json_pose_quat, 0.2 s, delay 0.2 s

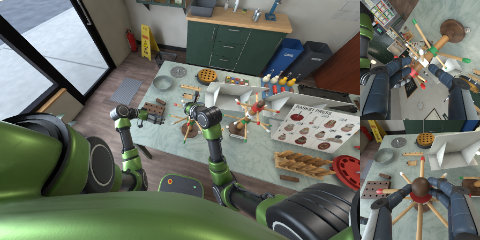R 526 20 347, 75 -1 -67, 1 -100 1, 28, tips 0 -22 144, 12 23 146, -12 21 146. L 442 198 259, 11 -93 -35, 71 32 -63, 34, tips 0 26 145, 12 -25 147, -12 -25 147. Base. Camera 96 14 898, 49 10 -86, 20 -98 0
{"right": {"position": [0.526, 0.020, 0.347], "rotation": [0.006, 0.913, 0.006, 0.409], "gripper": 0.028, "thumb": [0.000, -0.022, 0.144], "index": [0.012, 0.023, 0.146], "middle": [-0.012, 0.021, 0.146]}, "left": {"position": [0.442, 0.198, 0.259], "rotation": [0.260, 0.287, 0.769, -0.508], "gripper": 0.034, "thumb": [0.000, 0.026, 0.145], "index": [0.012, -0.025, 0.147], "middle": [-0.012, -0.025, 0.147]}, "base": [0.000, 0.000, 0.000]}

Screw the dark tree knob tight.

{"right": {"position": [0.529, 0.024, 0.347], "rotation": [0.166, 0.835, -0.361, 0.381], "gripper": 0.013, "thumb": [0.000, -0.003, 0.137], "index": [0.012, 0.007, 0.141], "middle": [-0.012, 0.005, 0.141]}, "left": {"position": [0.444, 0.198, 0.259], "rotation": [0.259, 0.287, 0.770, -0.508]}}
